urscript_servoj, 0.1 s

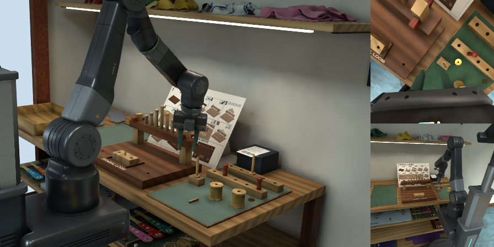R joints -6 31 97 10 48 -44, 500 9 141, 5 13 -99, 69 -72 -6, 38. Torso joints 480. Base. Camera -524 -1056 626, 66 70 -26, 73 -68 5
servoj([-0.1034, 0.5427, 1.7009, 0.1694, 0.8363, -0.7659])
rq_move(168)
set_torso([0.480])
set_base([0.000, 0.000, 0.0000])

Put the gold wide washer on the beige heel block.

servoj([-0.0216, 0.5810, 1.6564, 0.1302, 0.8537, -0.6635])
